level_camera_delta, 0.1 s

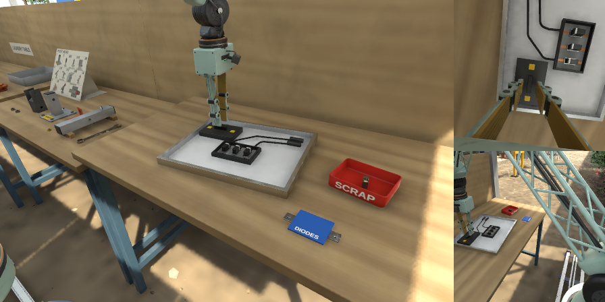R -51 383 894, 0 100 0, -47 0 -88, 34. Camera 457, -3 51 86, 100 7 0

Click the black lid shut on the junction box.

R501517499500500500500
